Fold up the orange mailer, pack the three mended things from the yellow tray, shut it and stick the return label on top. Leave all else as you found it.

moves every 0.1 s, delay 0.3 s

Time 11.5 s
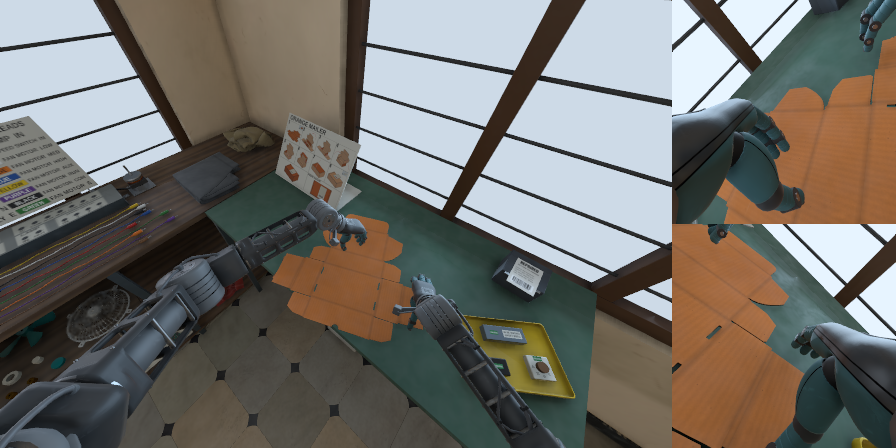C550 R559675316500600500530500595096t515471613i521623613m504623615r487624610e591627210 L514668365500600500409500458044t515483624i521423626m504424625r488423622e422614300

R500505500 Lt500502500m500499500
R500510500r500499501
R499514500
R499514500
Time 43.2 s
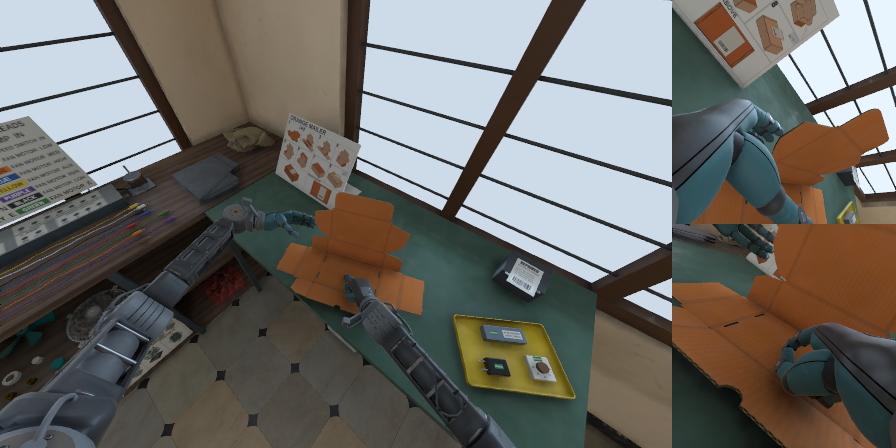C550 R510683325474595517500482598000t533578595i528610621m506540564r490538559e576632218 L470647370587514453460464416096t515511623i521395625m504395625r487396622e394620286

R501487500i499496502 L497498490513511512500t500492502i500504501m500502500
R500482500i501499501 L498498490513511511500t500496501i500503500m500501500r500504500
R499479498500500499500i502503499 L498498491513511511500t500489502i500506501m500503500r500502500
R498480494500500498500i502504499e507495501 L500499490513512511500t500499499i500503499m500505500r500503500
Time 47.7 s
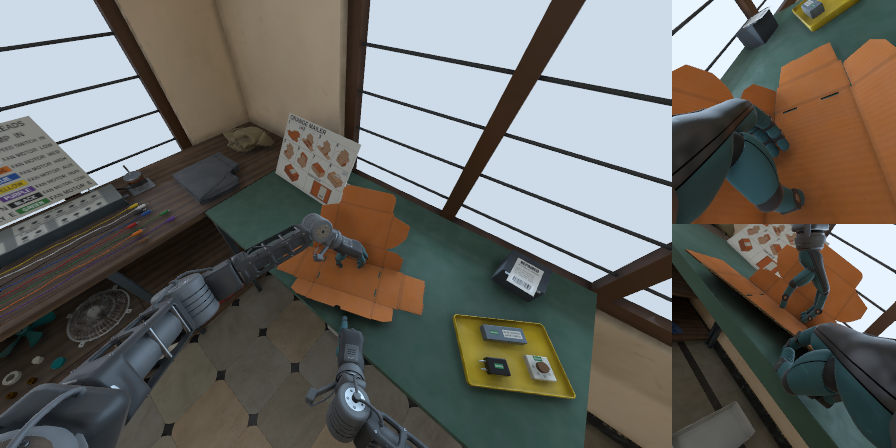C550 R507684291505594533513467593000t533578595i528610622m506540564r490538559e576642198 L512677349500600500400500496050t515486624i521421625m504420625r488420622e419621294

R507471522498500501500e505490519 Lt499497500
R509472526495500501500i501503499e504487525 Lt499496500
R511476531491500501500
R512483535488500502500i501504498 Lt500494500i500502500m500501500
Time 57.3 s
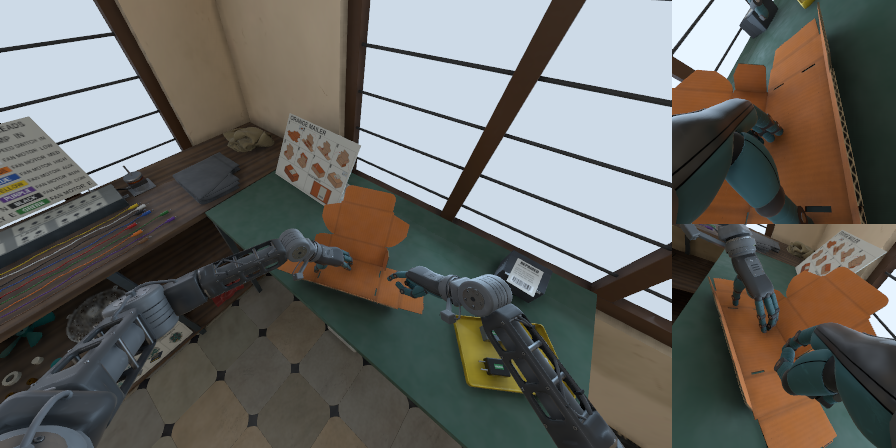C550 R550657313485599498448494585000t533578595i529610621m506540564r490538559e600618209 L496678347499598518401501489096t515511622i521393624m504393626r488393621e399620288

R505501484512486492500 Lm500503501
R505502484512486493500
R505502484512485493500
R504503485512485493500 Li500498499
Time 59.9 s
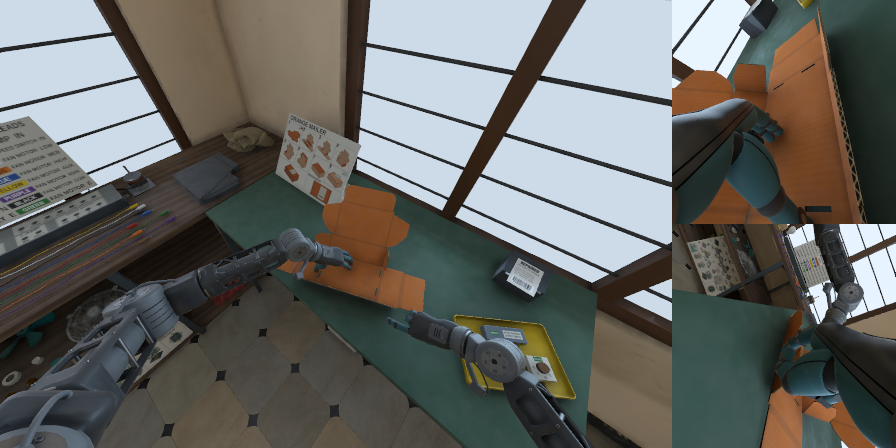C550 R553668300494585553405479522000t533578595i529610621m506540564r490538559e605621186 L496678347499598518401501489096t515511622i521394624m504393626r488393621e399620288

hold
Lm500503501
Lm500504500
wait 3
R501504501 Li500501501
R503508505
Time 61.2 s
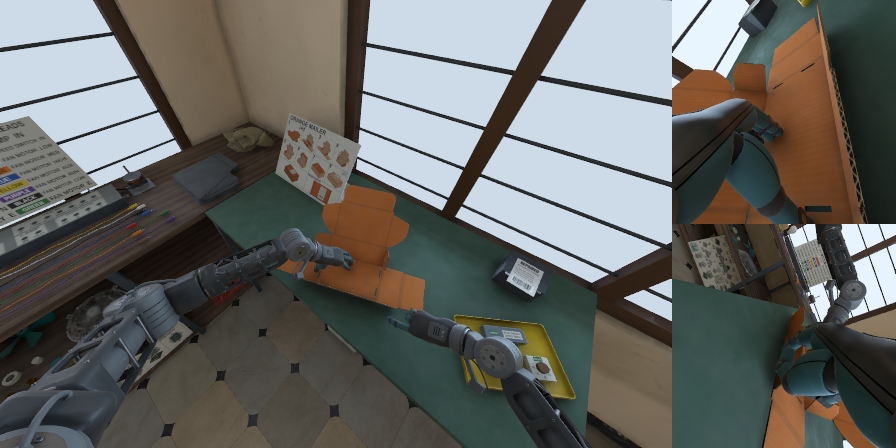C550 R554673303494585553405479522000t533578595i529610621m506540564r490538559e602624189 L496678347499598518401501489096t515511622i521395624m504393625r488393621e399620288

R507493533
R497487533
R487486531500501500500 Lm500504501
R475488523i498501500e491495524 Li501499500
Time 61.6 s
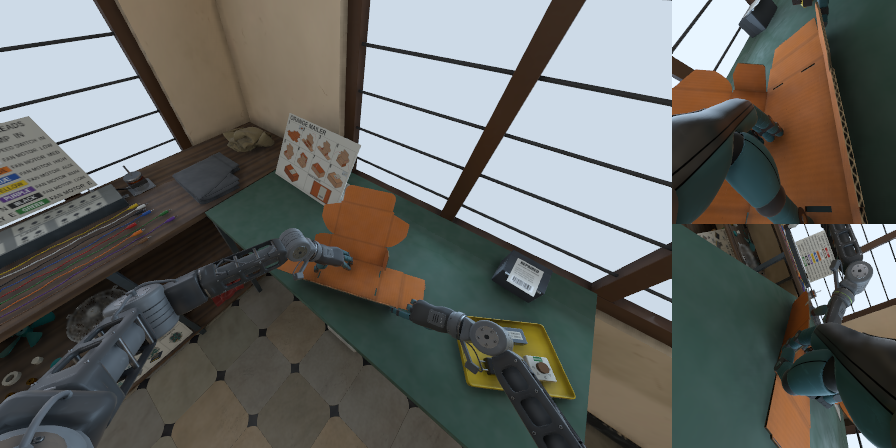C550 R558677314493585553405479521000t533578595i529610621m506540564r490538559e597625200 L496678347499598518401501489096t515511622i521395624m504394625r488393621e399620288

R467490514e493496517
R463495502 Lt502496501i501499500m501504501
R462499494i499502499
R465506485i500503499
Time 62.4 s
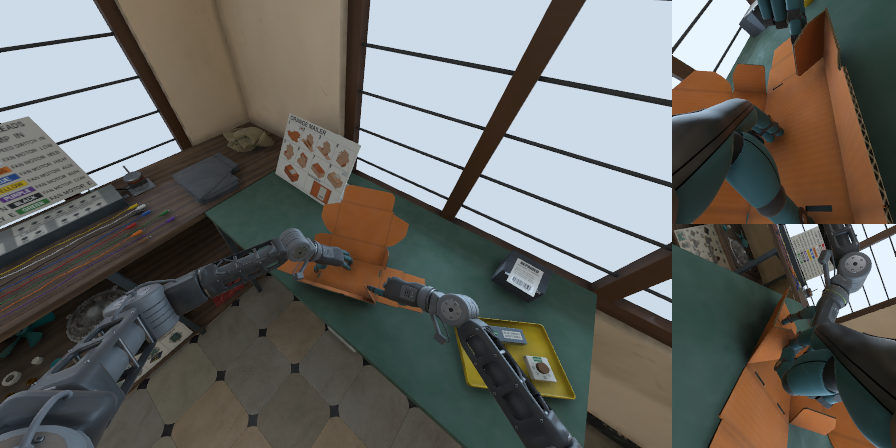C550 R538672323494585553405479522000t533578595i527609622m506540564r490538559e592626209 L496678347499598518401501489096t516511622i521395624m504394625r488393621e399620288

R543479521495504501500i501500500
R551477513493507501500i501499500
R554480503491508501500
R556488490489509501500e520481494
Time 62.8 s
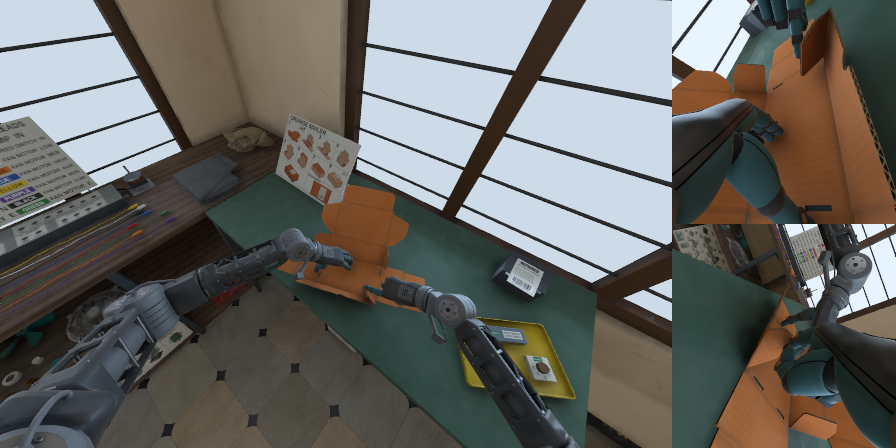C550 R544668327494585552405479524000t533578595i528611621m506540564r490538559e593623213 L496678347499598518401501489096t516511622i521394624m504393625r488393621e399620288

R555496482489508500500i500499500e521483489
R554503477489507498500
R552507476489506498500 Li500501500
R546518478491506498500
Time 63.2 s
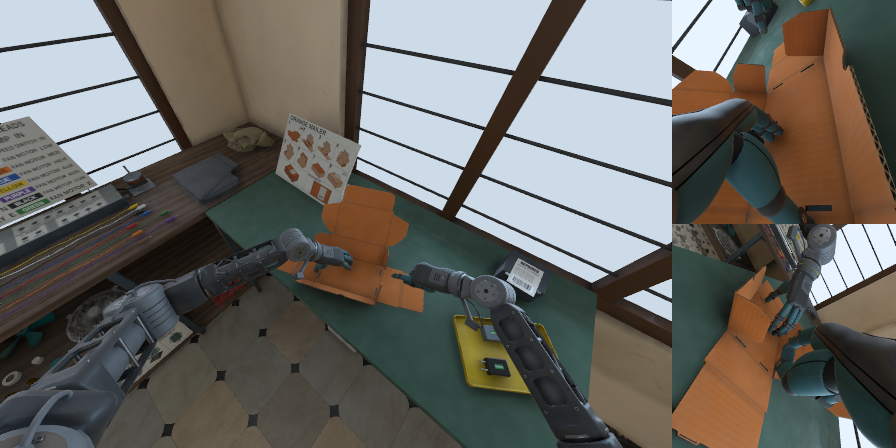C550 R566662327498591540409482537000t533578595i529610621m506540564r490538559e600615212 L496678347499598518401501489096t516511622i521394624m504393625r488393621e399620288

R538531482493504499500
R524538488496502499500 Lt502497501m501504501
R512533495
R503520498 Li500501500
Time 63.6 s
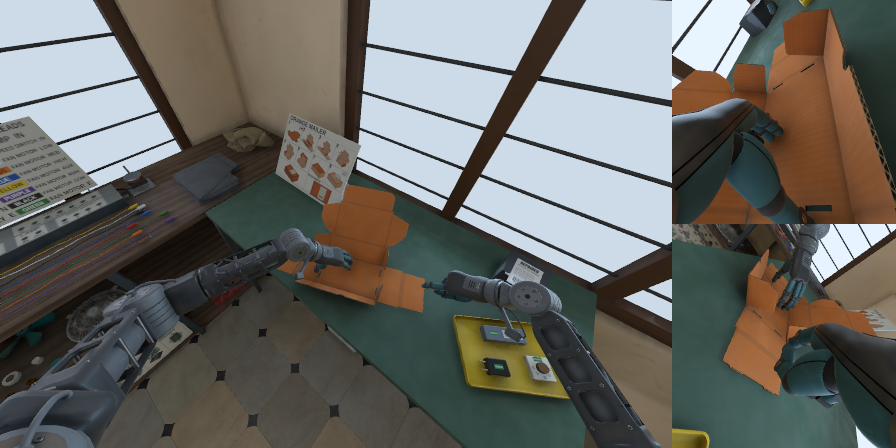C550 R586666318504596528412490547000t533578595i529609621m506540564r490538559e604614207 L496678347499598518401501489096t516511622i521394624m504394625r488393621e399620288

R500508499 Li500503501
R500501499 Lt502497500i500504501
Li500505502
Li500505502
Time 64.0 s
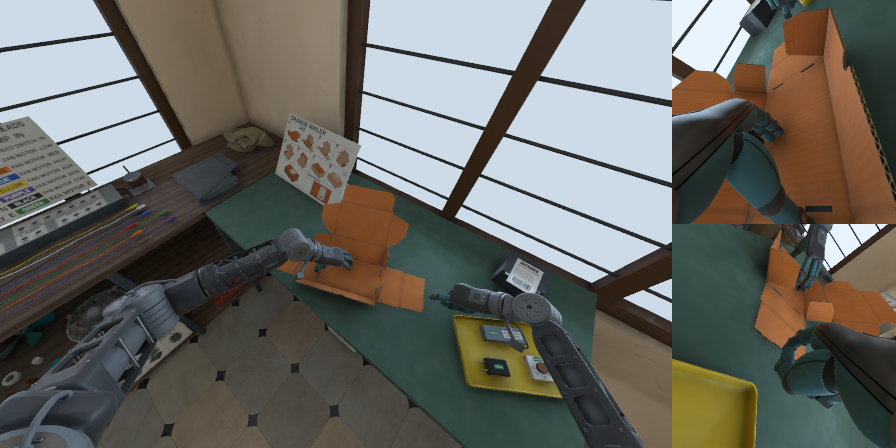C550 R591677316504597526413491548000t533578595i529609621m506540564r490538559e602616208 L496678347499598518401501489096t516511623i521395624m504394625r488393621e399620288

Lt502496501i499507502
hold
Li500507501
hold
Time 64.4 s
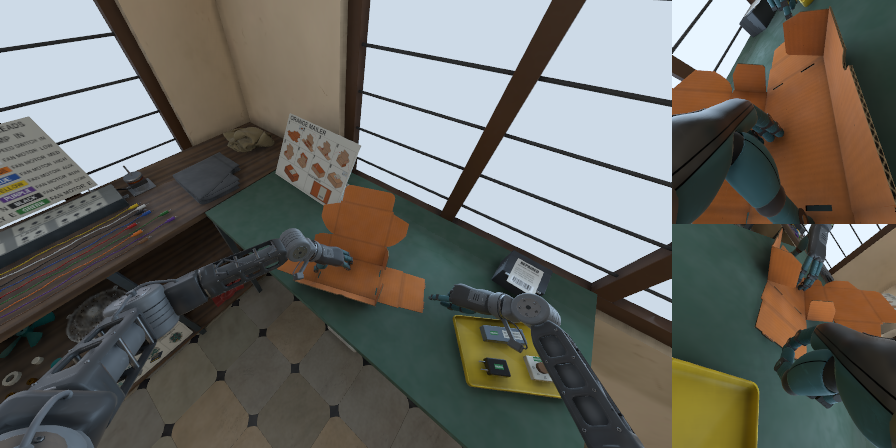C550 R591677316505597526413491548000t533578595i529609621m506540564r490538559e601616208 L496678347499598518401501489096t516511622i521397625m504394626r488393621e399620288

Li500507502
Li500508502
Li500509502m501503500
Li500510502
Li500511502
Lm501501500
Li500511503
Lm500500501
Lm500499500
Li501510502
Lm499498500
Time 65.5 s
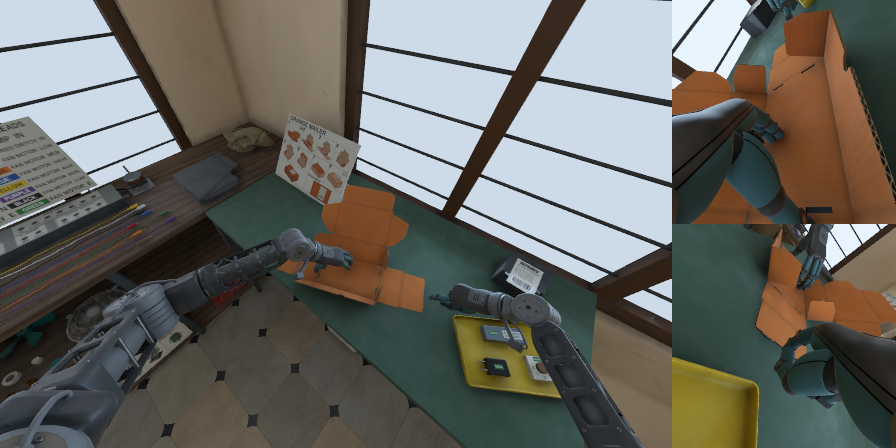C550 R591677316505597526413491548000t533578595i529609621m506540564r490538559e602616208 L496678347499598518401501489096t516511622i520399625m505396625r488393621e399620288

Lm499498500
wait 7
Li502510502
hold
hold
hold
hold
hold
hold
R500504500
R500508501
R499510502
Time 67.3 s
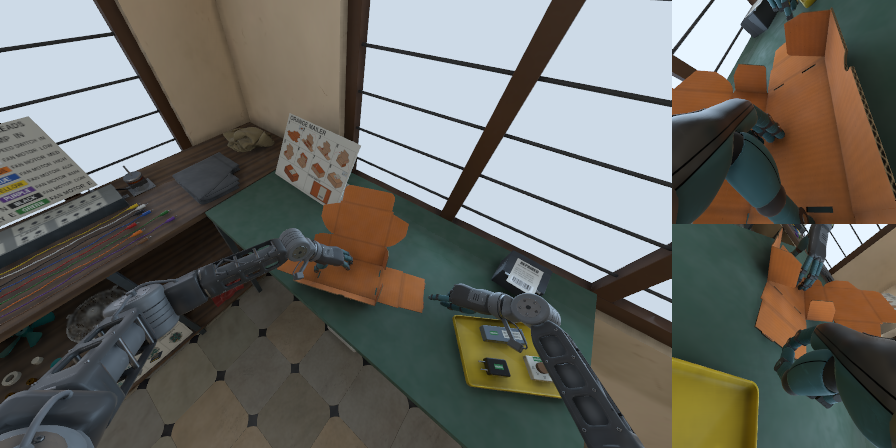C550 R591677316505597526413491548000t533578595i529609621m506540564r490538559e601616208 L496678347500598518401502488096t516511622i521399625m504394626r488393621e399620288

R498509502500499500500
R496506502
R494502501 Li501510502
R491501501i500499501
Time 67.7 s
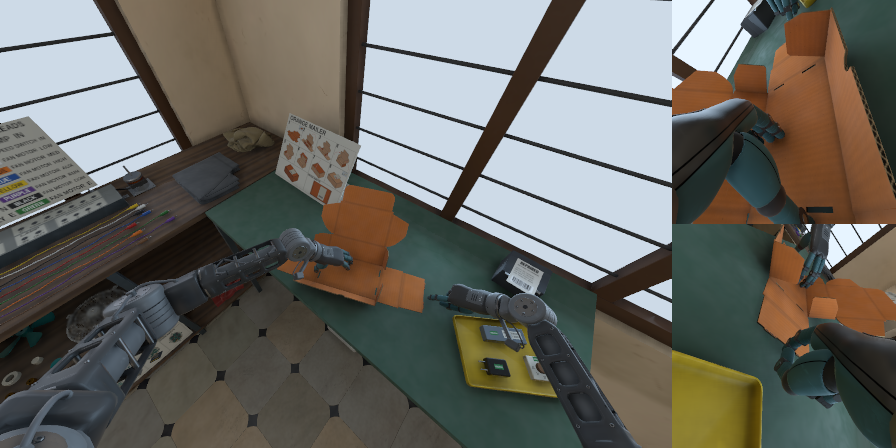C550 R591681317504597526412491548000t533578595i529609621m506540564r490538559e600617210 L496678347500598518401502488096t516511622i521399625m504394626r488393621e399620288

R490501501i500500501
Ri500499501
R497502499500500501500i500501500
R498501498501502507500 Lt501496501
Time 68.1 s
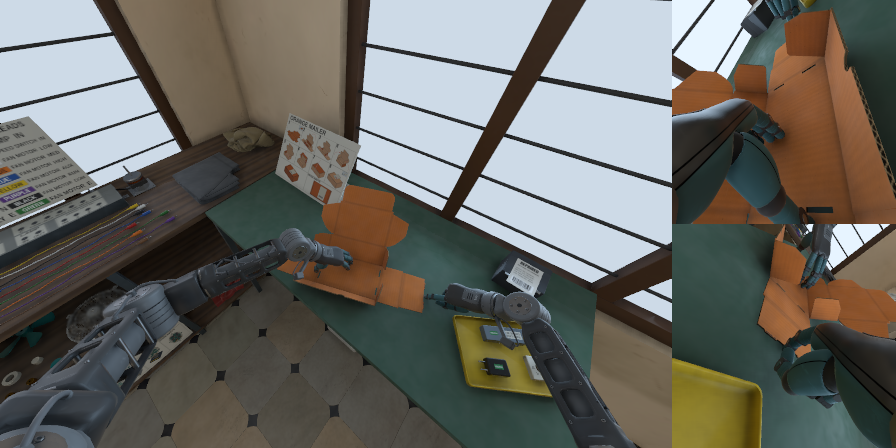C550 R588681318504596526412491547000t533578595i529609622m506540564r490538559e599618210 L496678347500598518401502488096t516511622i521399625m504394626r488393621e399620288

R498500497503503514500i500503499
R497501497505503519500i500503499e494509496
R496502498507503519500
R494502499507503519500
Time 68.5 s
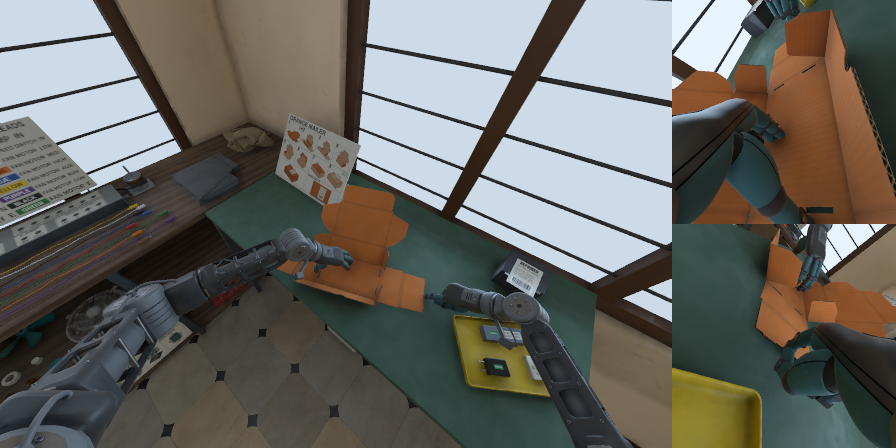C550 R587680318496596528415482549000t533578595i528606623m506540564r490538559e598619210 L496678347500598518401502488096t516511622i521399625m504394626r488393621e399620288

R491502500506503519500 Li501509502
R484503502503503516500i501509497
R477504505500504511500i502511496
R471507507497505505500i502509496
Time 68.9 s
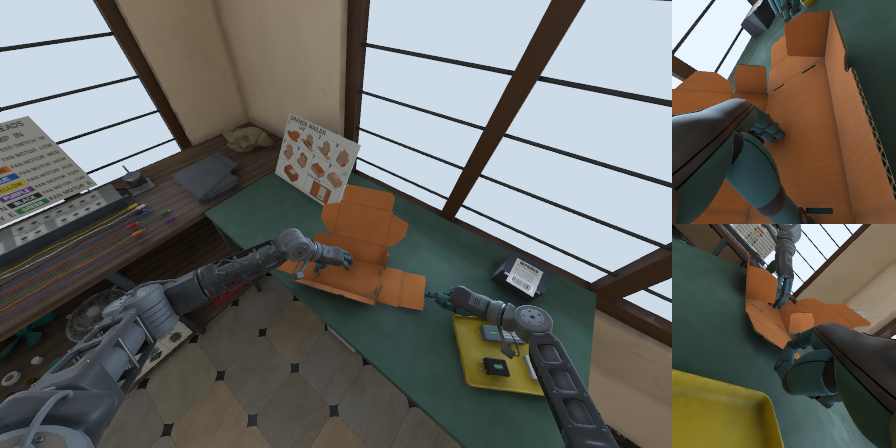C550 R585681318472589536425456550000t533578595i528603624m506540564r490538559e594624209 L496678347500598518401502488096t516511622i521400626m504394626r488393621e398620288

R471508508495505501500i501506497
R469507509495504500500i501503498
R468504509496504500500i500501499
R468498509499502502500i500499500e495503501
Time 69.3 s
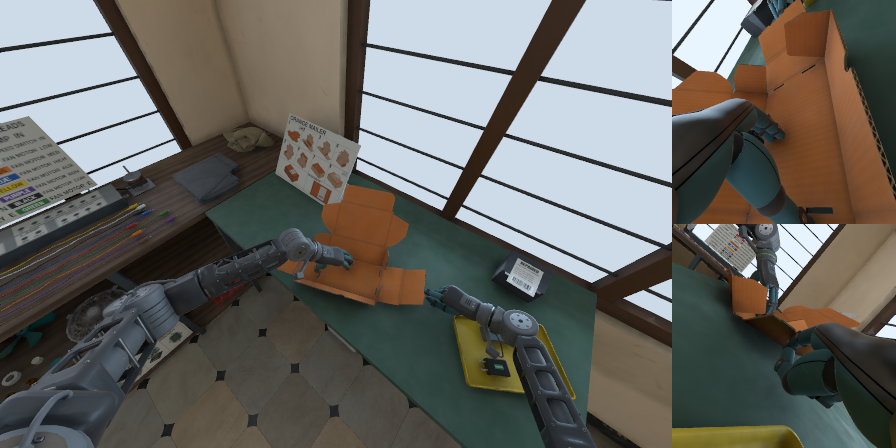C550 R575683321466587536433451555000t533578595i529614620m506540564r490538559e590627210 L496678347500598518401502488096t516510623i521399626m504394626r488393621e399620288

R470491508502501503500
R472484508502500503500
R471481508i501500500
R470485508501500501500i501499500
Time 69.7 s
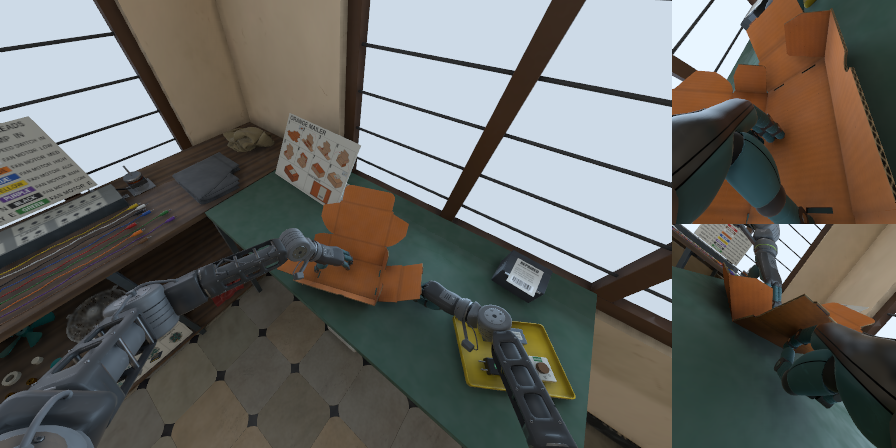C550 R562682325465587535436450558000t533578595i529613620m506540564r490538559e588629210 L496678347500598518401502488096t516510623i521399626m504394626r488393621e399620288

R472491508i501500500
R486498502i501500500
R506501496i501500500
R529505489499500499500
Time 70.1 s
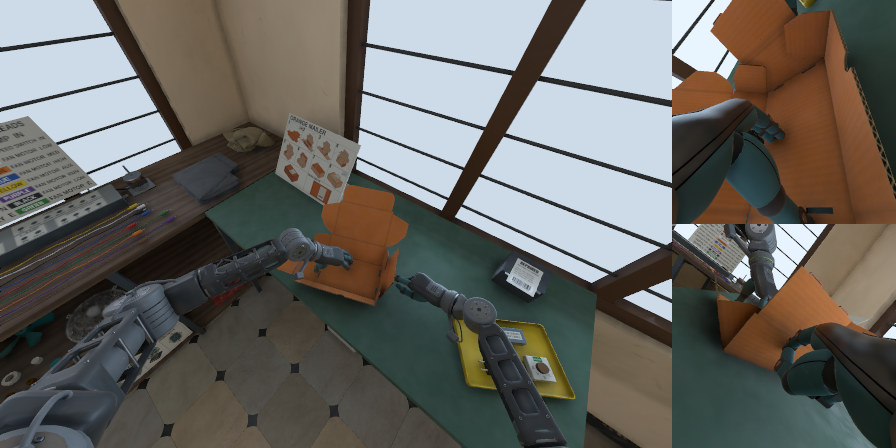C550 R551676329464586537437448558000t533578595i529609621m506540564r490538559e586630211 L496678347500598518401502488096t516510623i521400626m504394626r488393621e399620288

R544505484i501501500e515493491
R553501482498500497500
R555494481496500496500i500502500
R553487482494500494500i499501500
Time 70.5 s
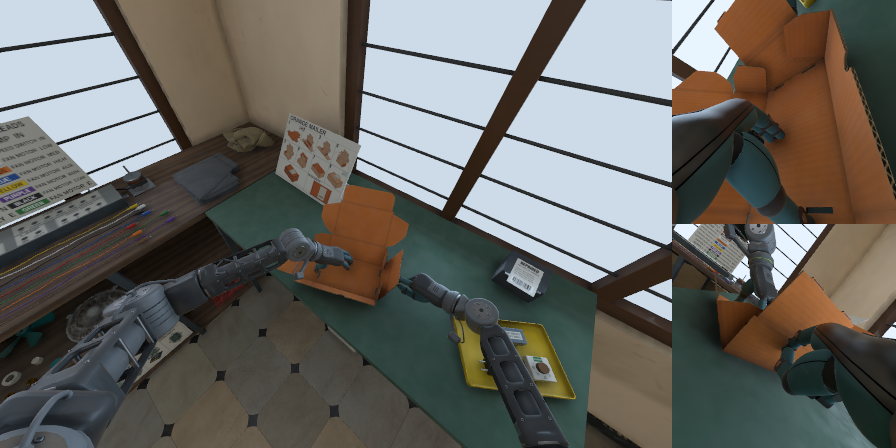C550 R560677326465586536436449558000t533578595i529609621m506540564r490538559e589629209 L496678347500598518401502488096t516510623i521399626m504394626r488393621e399620288

R549484483494500493500i499500500
R537486487495500494500
R524491490496500496500
R511495495
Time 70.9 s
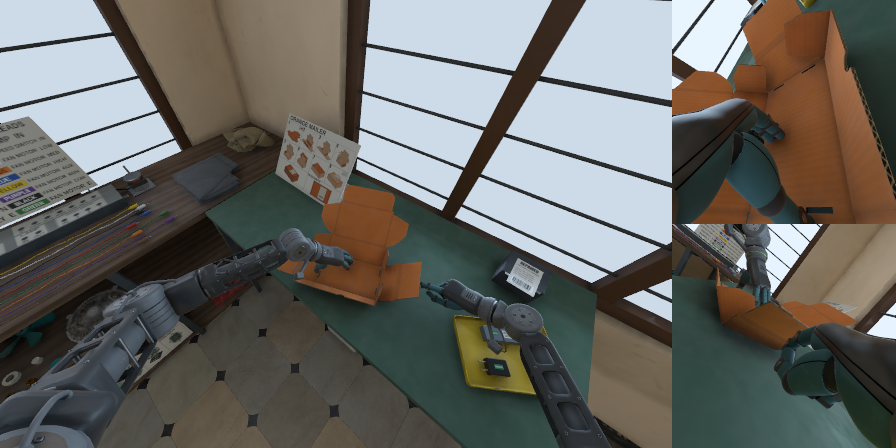C550 R582673319471591531433458561000t533578595i529610621m506540564r490538559e598622205 L496678347500598518401502488096t516510623i521400626m504394626r488393621e399620288

hold
hold
hold
Lt501497501
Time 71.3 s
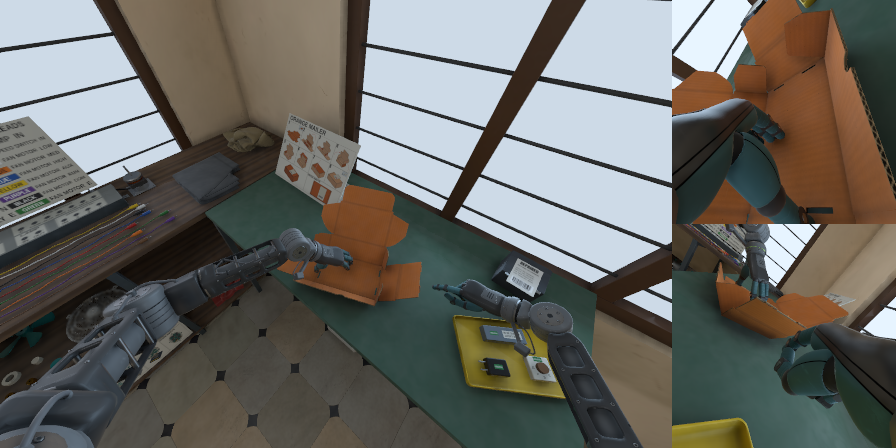C550 R588670317475593528432463563000t533578595i529610621m506540564r490538559e600620205 L496678347500598518401502488096t516510623i521400626m504394626r488393621e399620288

hold
R499502498
hold
Lt501498500
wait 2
Li502509502
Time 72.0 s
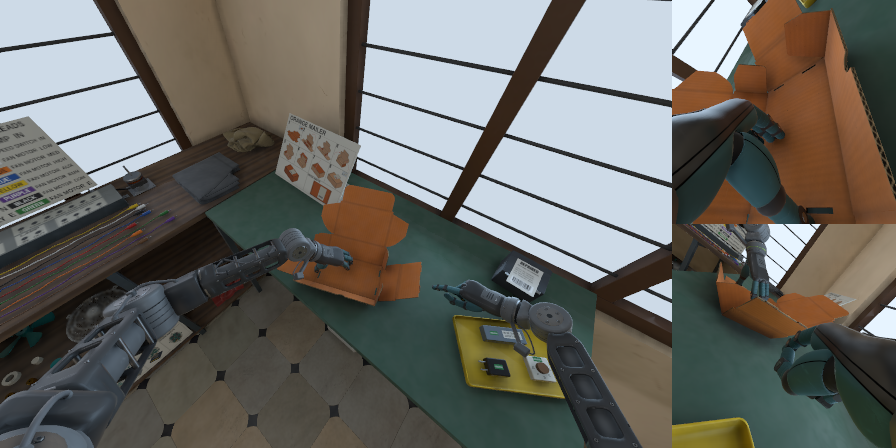C550 R588670317475593528432463563000t533578595i529610621m506540564r490538559e600620204 L496678347500598518401502488096t516510622i521399626m504394626r488393621e399620288

hold
hold
hold
Li501509502
hold
hold
hold
hold
hold
Lt500498500
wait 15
Li501509502
hold
hold
hold
Rt499492509i499500501m500499505r500500501
Rt496466527i496498502m500503528r500497516
Rt491442531i494496503m499530554r498512548
Rt484423519i494496502m499553553r497544560
Rt487446505m499561531r497569544
Rt491469497r499557516
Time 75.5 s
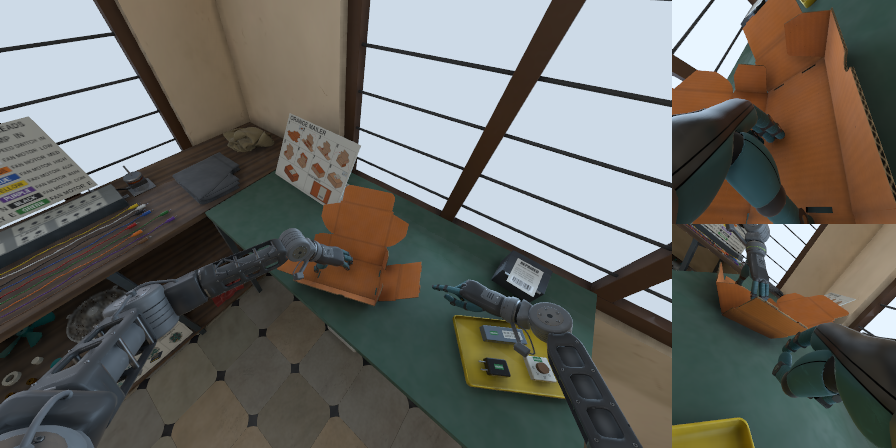C550 R588670317475593528432463563000t531560613i526609623m506539582r491534568e600620205 L496678347500598518401502488096t516510622i521399626m504394626r488393621e399620288

Rt496485496m500519500
Rt497490497m500507499r500511498
hold
Rt500495499
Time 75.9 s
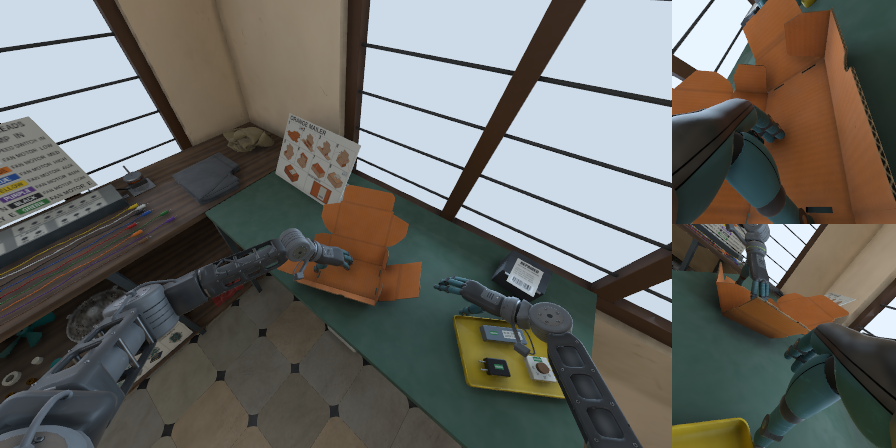C550 R588670317475593528432463563093t516496625i522606624m504601626r488600623e600620205 L496678347500598518401502488096t516510622i521399626m504394626r488393621e399620288

R499499499t501498499i500499500r500500499 L497508497
R492490501499500498500t501500500e506493498 L497495497
R484477503499501496500t501503501i500499500m500499500r500499500 L497479497
R475463507499501494500r500499500 L498458499t499502501
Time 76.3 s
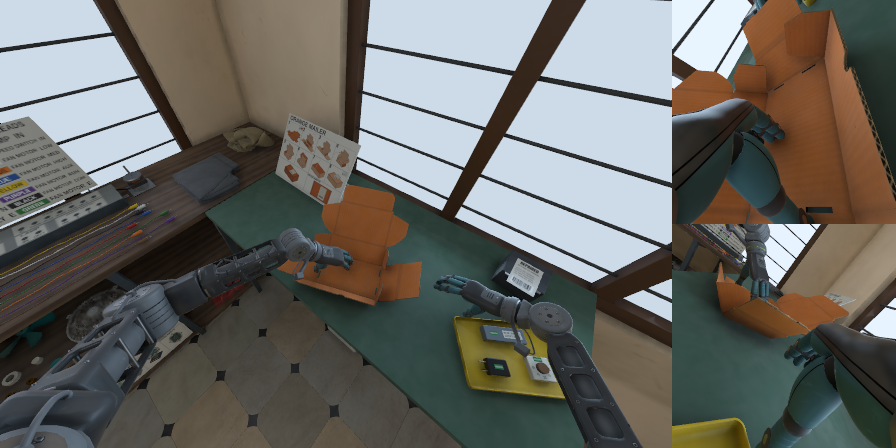C550 R588670317475593528432463563096t514487623i521606624m504606625r487607622e600620205 L496678347500598518401502488096t516510622i521399626m504394626r488393621e399620288

R469454510499502492500t500503501i500499501m500498500r500498500 L499445501t499503501i499491498
R466450511498502491500 L490446499503504498500t499503500i499487497
R466450510498502492500t500502501i500498501m500497500r500498500 L478456494506509496500
R463453510498502492500 L467472489508513495500t500501500
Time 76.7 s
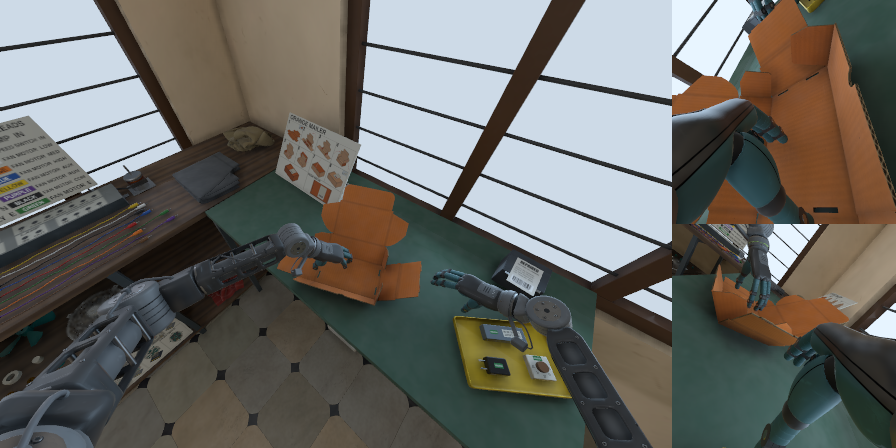C550 R581660319481594527430468564096t515489623i521604624m504605625r488605621e605614204 L496667347498598517401500489094t516510623i522408627m504394626r488393621e396615290

R459458512497503492500t500502501i500498501r500498500 L463485488509515494500i500498499
R453470515496505493500t500505502i500497501m500499501e493481530 L462493488510517494500
R447483518495507495500t500502500i500498500m500498500r500498500e486485535 L463495489510517494500
R442493519494508496500t500502500i499500500m500498500 L467495490509515494500
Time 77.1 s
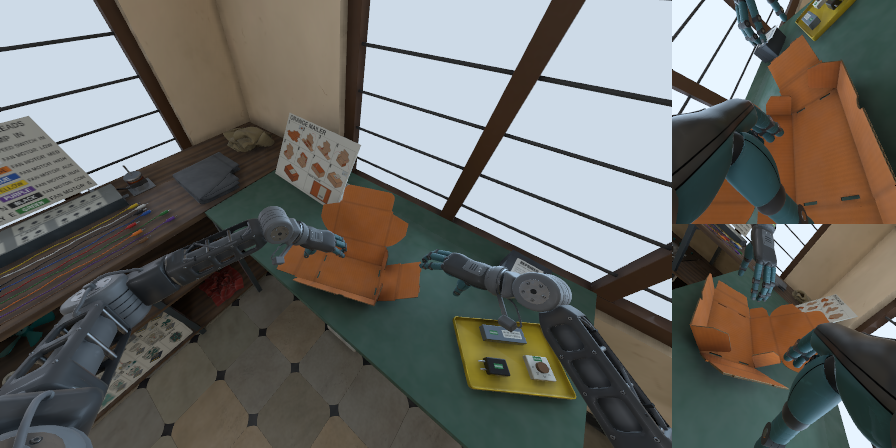C550 R568640323494597525429478567096t515491624i521603625m504602625r488603621e607606211 L487651344506596526400506502096t515512623i521395624m504394625r488393621e381606286

R442498520494508497500t500505501i500498500m500497500r500498500 L472496492507512495500
R443500520494508497500t500501500i500501499r500498500 L483497496504507497500
R443502520494509497500i500498499m500497500r500497500 L494499499502503499500
R447510519494509497500t500501500i500501500m500499500
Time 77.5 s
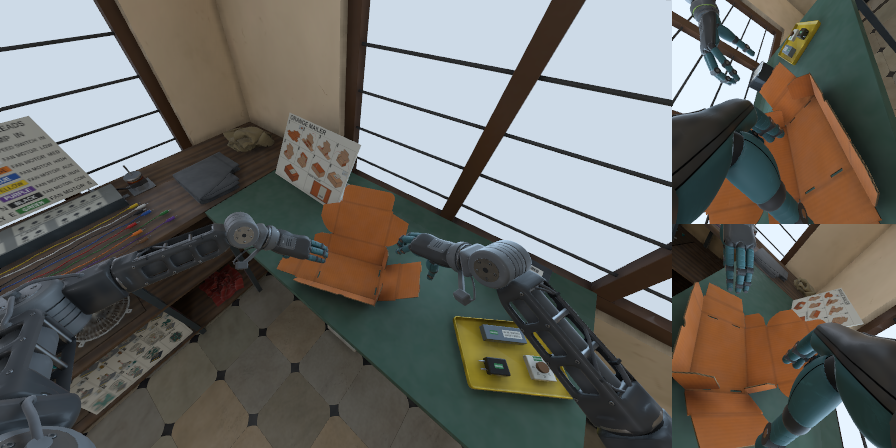C550 R547633330504598518435489575090t515495625i521599626m504600625r488601621e598601226 L473648340521591535404513525096t515512623i521398625m504394625r488393621e368594278

R453523517495508497500t500501500i500499500m500498500r500498500
R468539513497506498500t500502500i500498500
R482552508499505499500i500498499m500497500r500498500
R493559506500504500500t500499500i500501500m500499500e483520499
